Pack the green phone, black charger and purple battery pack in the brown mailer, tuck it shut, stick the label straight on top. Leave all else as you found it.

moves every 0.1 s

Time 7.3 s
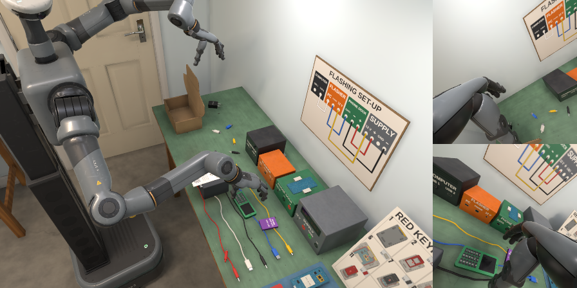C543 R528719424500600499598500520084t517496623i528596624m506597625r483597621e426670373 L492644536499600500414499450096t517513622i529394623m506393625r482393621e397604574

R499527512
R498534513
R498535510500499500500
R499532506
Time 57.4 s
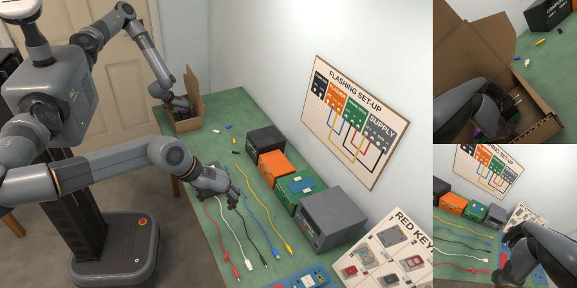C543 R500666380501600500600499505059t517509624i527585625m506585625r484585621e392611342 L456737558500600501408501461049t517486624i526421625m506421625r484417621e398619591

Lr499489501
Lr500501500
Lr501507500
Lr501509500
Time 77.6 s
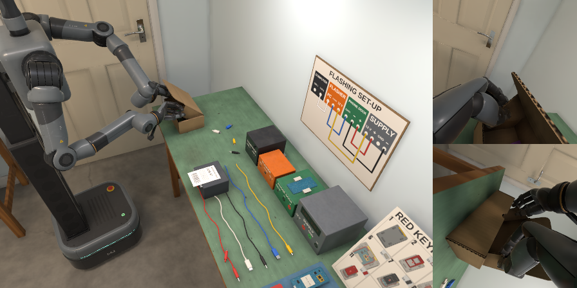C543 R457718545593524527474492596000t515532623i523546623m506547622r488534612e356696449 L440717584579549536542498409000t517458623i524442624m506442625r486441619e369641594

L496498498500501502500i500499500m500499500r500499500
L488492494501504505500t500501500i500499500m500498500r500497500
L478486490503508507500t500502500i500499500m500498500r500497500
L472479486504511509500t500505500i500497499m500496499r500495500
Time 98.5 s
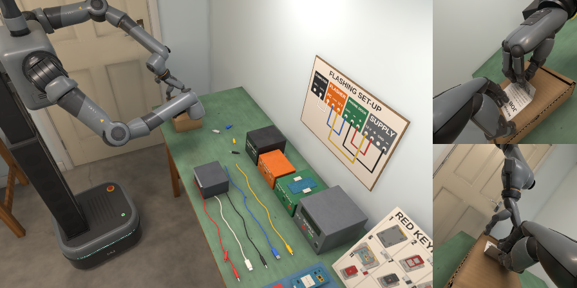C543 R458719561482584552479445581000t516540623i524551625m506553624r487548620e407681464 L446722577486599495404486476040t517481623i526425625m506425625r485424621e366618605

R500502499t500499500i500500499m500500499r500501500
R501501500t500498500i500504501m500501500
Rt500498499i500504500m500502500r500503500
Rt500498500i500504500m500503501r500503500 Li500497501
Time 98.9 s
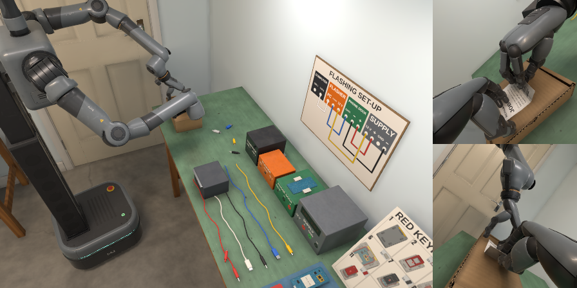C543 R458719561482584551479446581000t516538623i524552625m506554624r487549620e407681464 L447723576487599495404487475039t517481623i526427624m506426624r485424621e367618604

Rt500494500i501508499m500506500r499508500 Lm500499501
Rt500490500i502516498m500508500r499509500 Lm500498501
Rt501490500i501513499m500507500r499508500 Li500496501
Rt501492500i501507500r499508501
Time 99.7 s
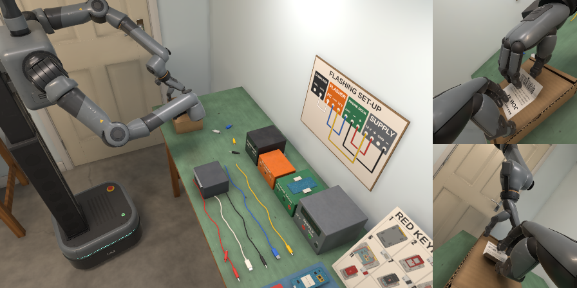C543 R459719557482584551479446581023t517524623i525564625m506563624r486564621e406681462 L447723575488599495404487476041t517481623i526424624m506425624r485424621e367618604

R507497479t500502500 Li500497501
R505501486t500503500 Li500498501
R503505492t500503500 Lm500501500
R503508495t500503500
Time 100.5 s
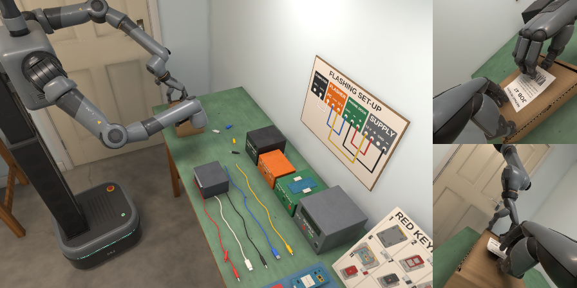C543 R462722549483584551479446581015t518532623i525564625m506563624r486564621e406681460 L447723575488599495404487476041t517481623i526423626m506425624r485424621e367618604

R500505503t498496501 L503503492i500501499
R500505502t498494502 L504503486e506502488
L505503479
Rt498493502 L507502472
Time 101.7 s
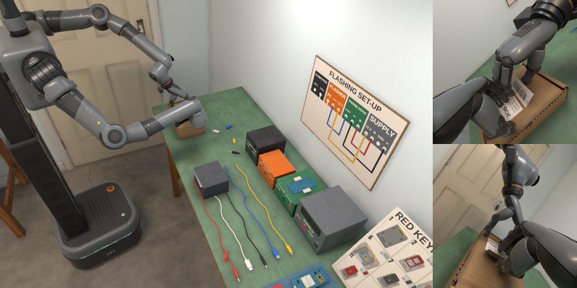C543 R463721549483584551479446582016t516531623i525564625m506563624r486564621e406681460 L452723560488599495404487475040t517481623i526425624m506425624r485425621e371622593

hold
Rt500492502i500501500m500502501r500501500 Lt500501500i500497501m500498500r500499500
R498499502t500485501i501506500m500509501r499507500 L499495502t500507500i501490500m500493500r499494500
R498486499t500477500i501512500m500516500r499510500e500495490 L498484504t500510500i501485500m500490500r499490500
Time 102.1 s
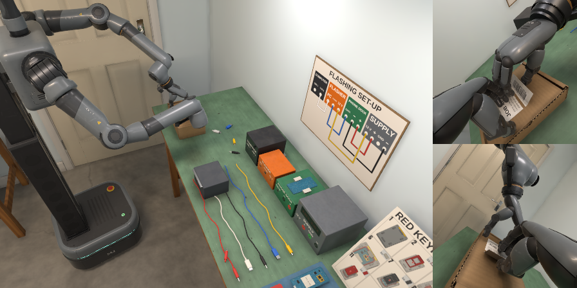C543 R462721549483584552479446581017t516530624i525564625m506563625r486564621e406681460 L452723560487599495404487475041t517482623i526424625m506424624r485424621e371621594

R499474488498502499500t501471499i501515500m500517500r499511500 L493475511500500499500i501487499
R499466474496504497500t501477497m500518499r499511500 L483472519501500497500i501491499
R498464464494505497500m500507499 L476473526502500495500i500501500
R497463460494505497500t500494498m500501500 L473473530502501495500i500505500
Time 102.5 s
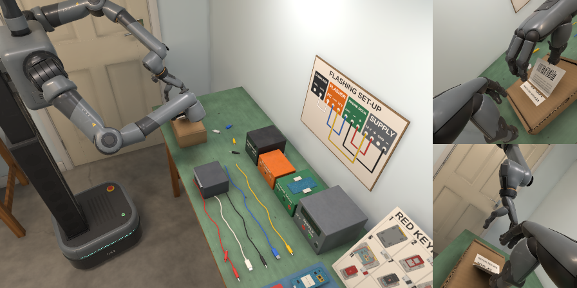C543 R462708540488587547482451585066t517500622i527580625m506584624r485579621e404676447 L446712568492600496404491475063t517491623i528409624m506415624r484415621e366606600

R498468465495505497500t500501500m500496501 L473475532502501496500
R500475474495504498500t500505501 L474477533502500496500i500503500e477463514
R500484485497502499500t500509501m500498500 L477480530502500496500
Rt500510501 L481484525502500497500
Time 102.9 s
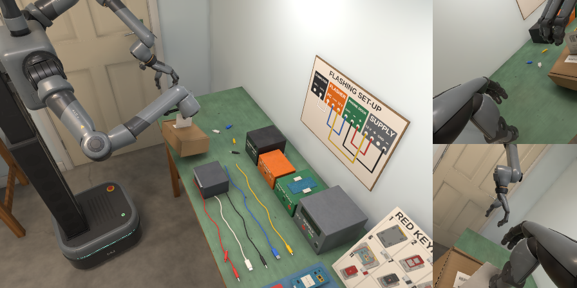C543 R462697527494591542486457589063t517501623i527580625m506581625r484580621e400671436 L435701582499600499403499476061t517492623i527414624m506415624r484415621e357591607

Rt499510500 L488490516
R500500501t499509500 L495496507
Rt500508500
Rt500506500
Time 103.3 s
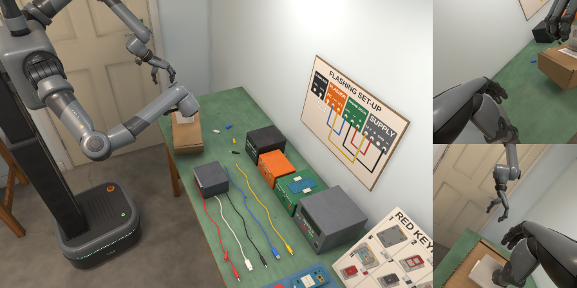C543 R462697528493590542485457589054t516510623i527580625m506580625r484580621e400671436 L432699586500600500403500476060t517492623i527415624m506415624r484415621e353587609

Rt500505500
Rt500505500
hold
hold
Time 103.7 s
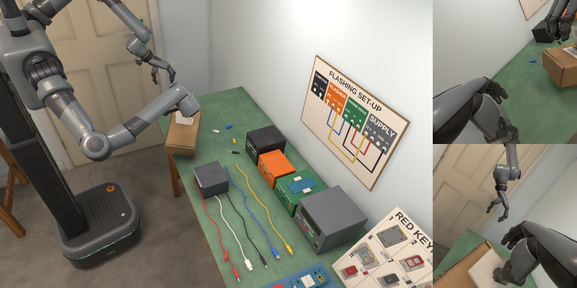C543 R462697527493590542485457589051t517513623i527580625m506580625r484580621e400671436 L432699586500600500403500476060t517492623i527415624m506415624r484415621e353587609

R500499500t500502500
hold
Rt500501500
hold
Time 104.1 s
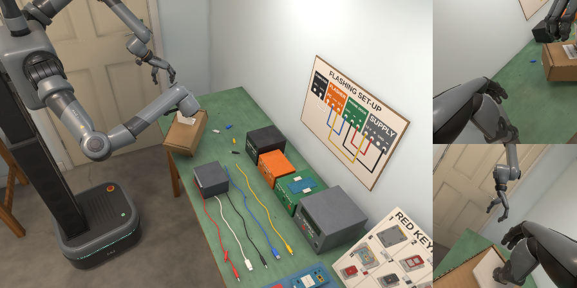C543 R462697527493590542485457589050t517514623i527580625m506580625r484580621e400671436 L432699586500600500403500476060t517492623i527415624m506415624r484415621e353587609

Rt500501500
hold
Rt501500500
hold
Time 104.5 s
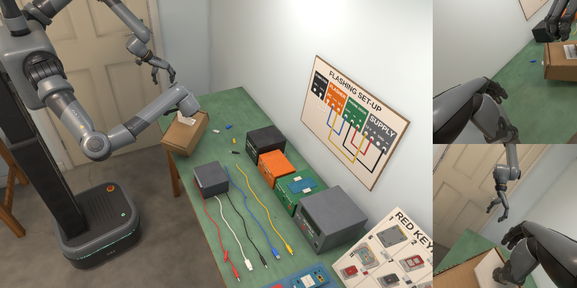C543 R462697528493590542485457589051t517513623i527580625m506580625r484580621e400671436 L432699586500600500403500476060t517492623i527415624m506415624r484415621e353587609

hold
Rt500501500
hold
Rt499501500
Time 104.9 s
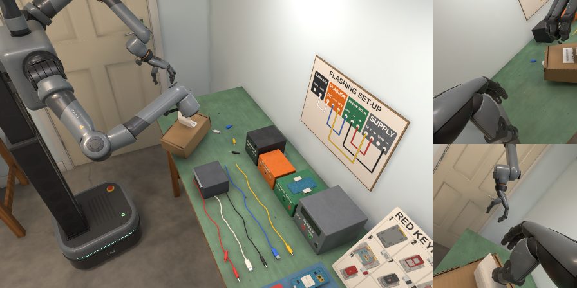C543 R462697528493590542485457589051t517512624i527580625m506580625r484580621e400671436 L432699586500600500403500476060t517492623i527415624m506415624r484415621e353587609

Rt499501500
hold
hold
hold
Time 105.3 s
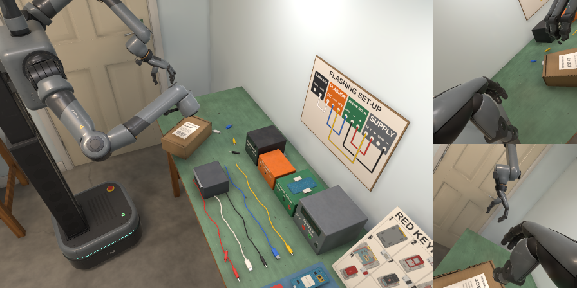C543 R462697527493590542485457589050t517513624i527580625m506580625r484580621e400670436 L432699586500600500403500476060t517492623i527415624m506415624r484415621e353587609

hold
hold
R495505488500505500500t500499500i500501500m500501500r500501500
R491510476500511500500 L501500498t500496500i500504500m500503500r500502500
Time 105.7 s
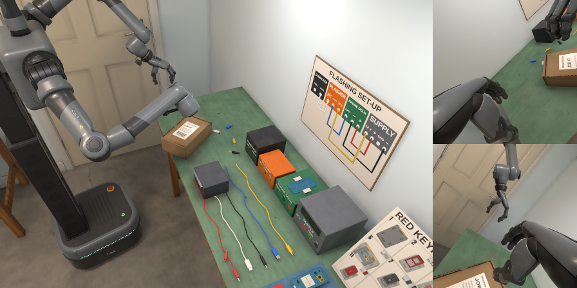C543 R462698526495591542488458590050t517513624i527580625m506580625r484580621e398671434 L432699586500600500403500476060t517492623i527415624m506415624r484415621e353587609

R486513467500515500500 L508503489500503501500t500494500i499506500m500508500r501508500
R485514462500517500500 L517506478500506502500m500505500r501510500
R485517461500518500500 L525509470499508503500t500495500i499505500m500505500r500505500
R486517462500518500500 L529511466499509504500t500496500i500505500m500504500r500504499
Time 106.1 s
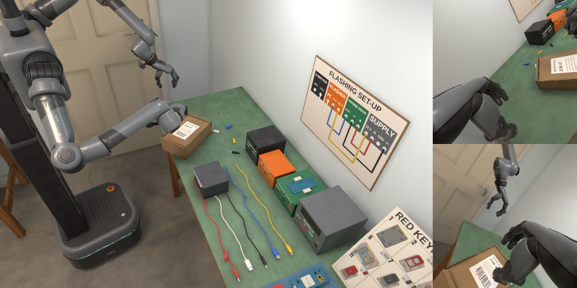C543 R456704510505591542510458590052t516513623i527581625m506581625r484581621e379671422 L438701577497600500402497483049t517486623i527421624m506421624r485423621e358594607

R485517462500518500500 L530512465499510504500
R485516463500518500500e451493486 L530511465499511503500t500499500i500501500m500501500
R485517463500518500500 L530511464499511503500t500491500i500504500m500502500
R486519466500517500500 L529512464499510503500t499500500i500500501m500501500
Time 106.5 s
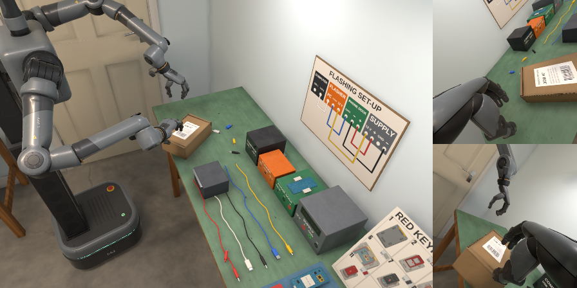C543 R450711493517590539535457583052t516513623i527581625m506581625r484581621e357669416 L452706562490599500401490499041t517482623i526424624m506424624r485425621e367611601

R489527473500514500500 L527515463499510503500t500493500i500504500m500503500
R494535482500510501500 L524519464499509503500t500502500i500499500m500499500
R499540494 L512525469499506501500m500499500
R502539503 L501529475t500503500
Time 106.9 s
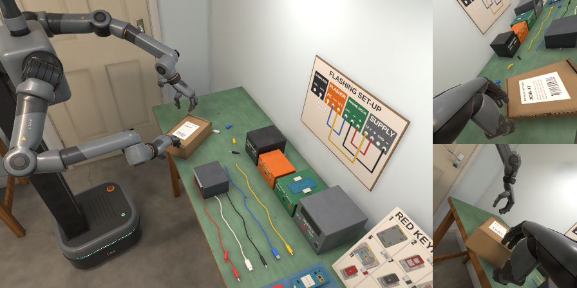C543 R447725485522590536548457577052t516513623i527581625m506581625r484581621e347671418 L461714547485599500402485512038t517480623i526426625m506425624r485425621e372629589

R504530508 L497527484500500499500
R505519509 L497521492
R503510506 L498512498
R501503503
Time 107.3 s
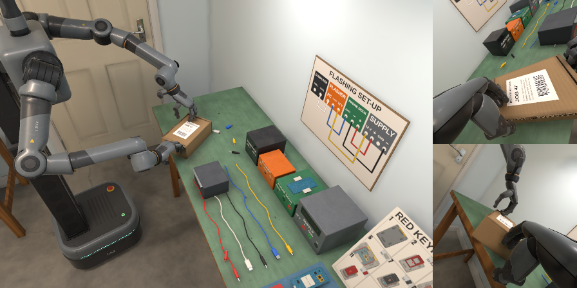C543 R449735488522590536547457577051t516513623i527581625m506580624r484581621e350676422 L460723542486599500402486512040t517481623i526425624m506425624r485425621e372634584

hold
L499502500
hold
Rm500502500
R501500503 L497502503501499500500
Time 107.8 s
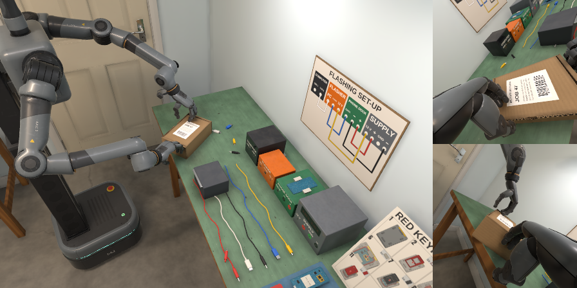C543 R449735488522591536547458577051t516513623i527581625m506580624r484581621e350676422 L460723542486599499402487512040t517481623i526425624m506425624r485425621e372634584

R503500508500497500500m500503500 L495502507501498500500
R505500512500494500500 L492503513500496501500
R506499516500492500500 L490503517500494501500
R509500518499490500500m500504501 L489502520500492501500
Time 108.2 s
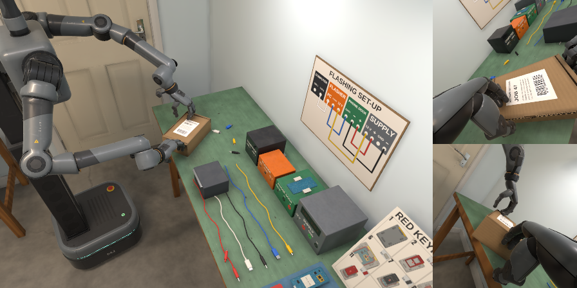C543 R451735492520590538542457580051t516513624i527581625m506580624r484581621e355677423 L457723546487599499401487505040t517481623i526425624m506425624r485425621e372630588

R514500519499488500500 L489502520500491501500
R519499519500487500500 L491502520500490501500i500500501
R521499520500486500500 L492502520500489501500
R522499522500486500500 L492502520500489502500
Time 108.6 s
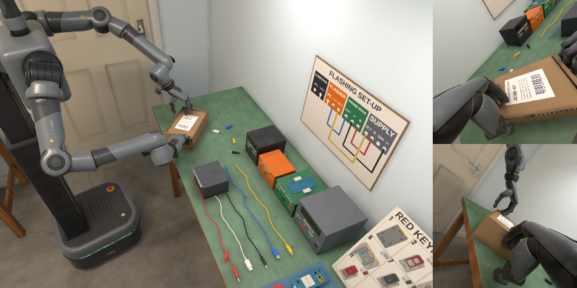C543 R458735500512591541526458587052t516513624i527581625m506581625r484581621e370680427 L453723555488599496401488491040t517481623i526425625m506425624r485425621e371624593

R521499524500485500500m500504500 L490503521501488502500
R520499526500485500500 L489503521501488501500
R519499528500485500500 L487503521500488501500e497493510
R517499529499485500500 L486503521500488501500e496495512
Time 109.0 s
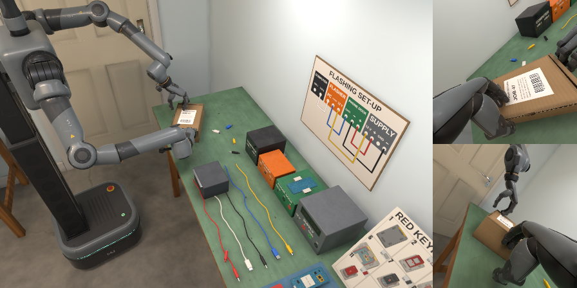C543 R466735511502590543505457590052t516513624i527581625m506581625r484581621e388681437 L449723564488599494405487473040t517481623i526425625m506425624r485425621e370619596

R514499530499485500500 L484503520500487501500i500501499
R511499530500486500500 L483503518500488502500
R510499530500486500500 L482502517500489502500
R508500528500487500500 L483502515500489501500
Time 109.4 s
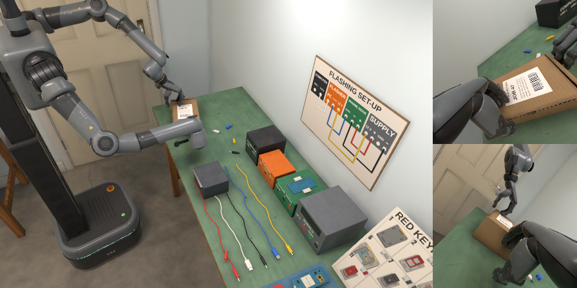C543 R471734524493590542485457589052t516513624i527581625m506581625r484581621e403680451 L443723572489599492411487457040t517481623i526426624m506425624r485425621e368614599

R505500525499488499500 L485502513500490501500i500499500
R503500521499490499500 L486502510500492501500
R502500517500492500500 L488502507500494501500i500499501
R501500511500495500500 L492502504500496501500i500499501
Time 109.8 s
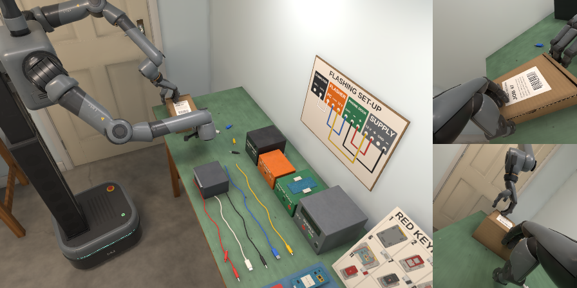C543 R473734533487590541472457586052t516513624i527581625m506582625r484581621e411677464 L437723576491599491417487446040t517481623i526426624m506425624r485425621e367610600

L496502502i500499501
Rm500502500
R500501500
Li500498500
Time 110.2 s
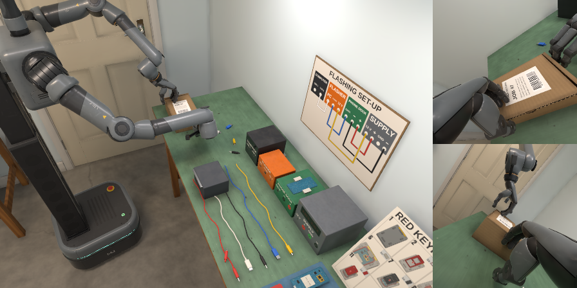C543 R473734534486590540470457585052t516513624i527581625m506582625r484581621e412676465 L437723576490599491418487445040t517481623i526426625m506425624r485425621e367610600

hold
L499499501500499501500
L500492501500497501500
Rm500501500 L509490497500496501500
L522493488i500501500
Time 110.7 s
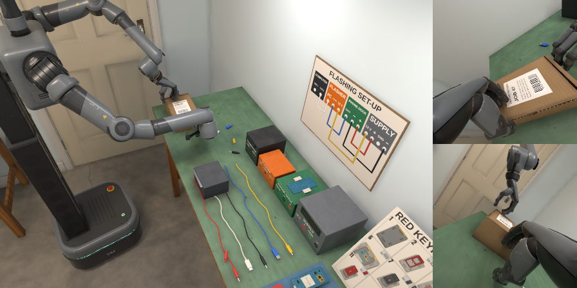C543 R473734534486590540470457585053t516513624i527581625m506582625r484581621e412676465 L438721576490599491420486442040t517481623i526424625m506425624r485425621e367609600

L526501483
Rm500499500 L522508487e507526491
L513510492e503522497
L506507495
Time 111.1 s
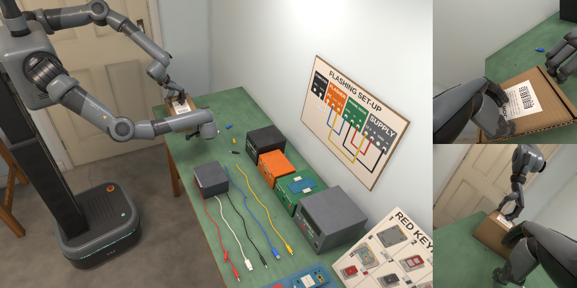C543 R473735534486590540470457585053t516513624i527581625m506582625r484581621e412676465 L447723571489599491420486441040t517481623i526425625m506425624r485425621e370619596

L503505492
L503504487
L505504482i500497500
L507504479
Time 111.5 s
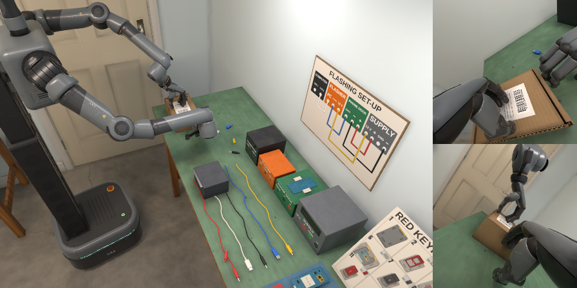C543 R473734534486591540470458585052t516513624i527581625m506581625r484581621e412676465 L449723566490599491420487441039t517481623i526427624m506425624r485425621e371621593

L506504479i500497501
L506504480i500497501
L506504481i500497501
L505504481i500496501
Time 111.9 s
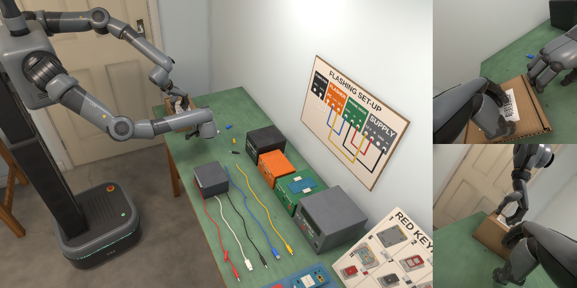C543 R472734534487591540470458585052t516513624i527581625m506581625r484581621e412676465 L453723558490599491420487441039t517481623i526426624m506425624r485425621e373624586

L504504485
hold
Li500496501
hold
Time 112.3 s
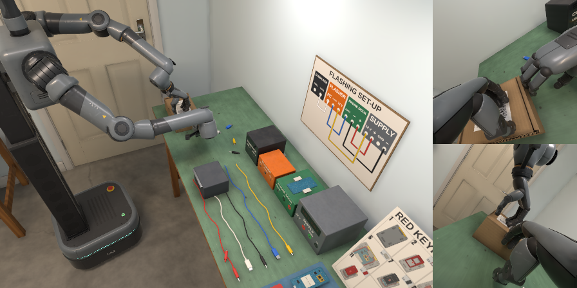C543 R473734534487591540470458585052t516513624i527581625m506581625r484581621e412676465 L454723555491599491420487441040t517481623i526426625m506425624r485425621e373625584

hold
R503493490 L498493501
R505485479500501500500 L495482504500502501500
R502473475500503500500 L490475515501505499500i500500499
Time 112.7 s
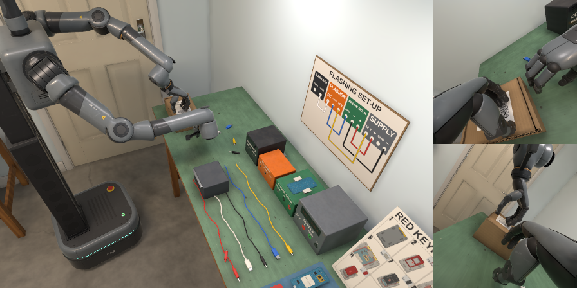C543 R473732531487591540470458586052t516513624i527581625m506581625r484581621e412676461 L453721555490599491420487442041t517481623i526423625m506425624r485425621e373621586

R495463476500505500500e487495461 L481475524501509497500i500502499
R491455477500506500500 L476475532502511497500i500502499
R490453479500506501500 L474477534502511497500
R491453479500506501500 L475478536502511497500i500501500
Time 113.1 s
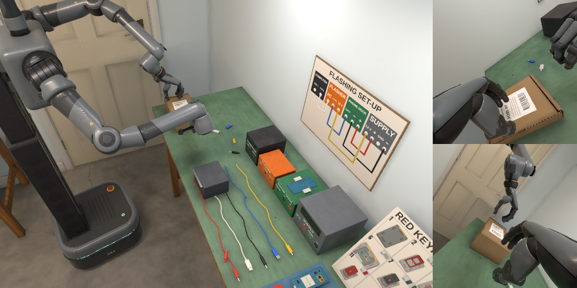C543 R471713520490591541478458588052t516513624i527581625m506581625r484581621e405673445 L444709568494600495411492454040t517481623i526424624m506425624r485425621e367605600

R493456479500506500500 L475478535502512497500
R494464482501505500500 L476478534502511497500e472470526
R495472486501504501500 L476479533503510497500
R496484493 L480483528502509498500
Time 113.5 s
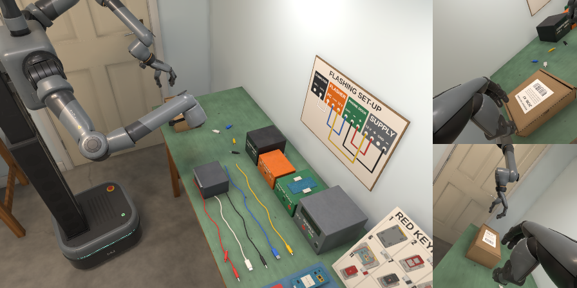C543 R469697512494591542485458589052t516513624i527581625m506581625r484581621e400669434 L433700583499600499405499469040t517481623i526425624m506425624r485425621e354592612

R499495498 L485488521501507499500
R501501500500500500500 L492494512
hold
hold
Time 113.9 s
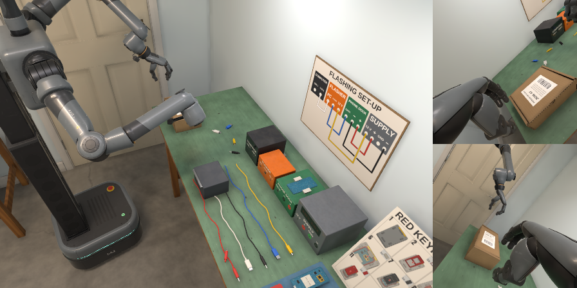C543 R468696512493591542486458589052t516513624i527581625m506581625r484581621e399669433 L429696589500600499403500475040t517481623i526425624m506425624r485425621e348589616

R500500499
hold
hold
L500500501
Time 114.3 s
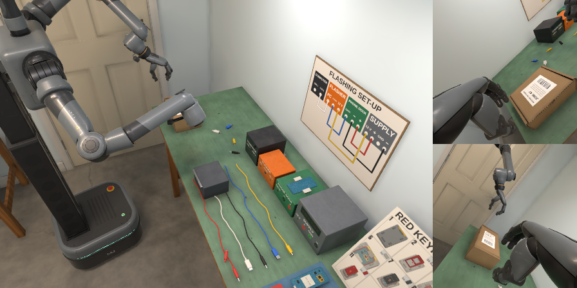C543 R468696512493591542486458589052t516513624i527581625m506581625r484581621e400669433 L429696588500600500403500475040t517481623i526425624m506425624r485425621e348589616

L500500501
L500500501
hold
hold
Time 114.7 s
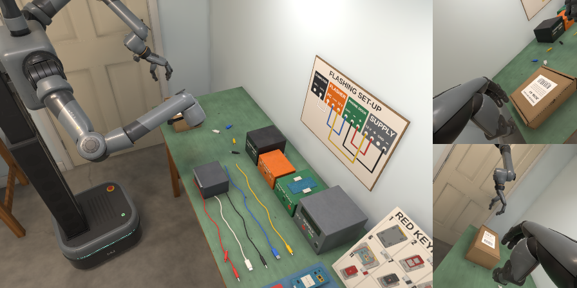C543 R468696512493591542486458589052t516513624i527581625m506581625r484581621e399669433 L429696589500600500403500475040t517481623i526425624m506425624r485425621e348589616

hold
hold
hold
hold
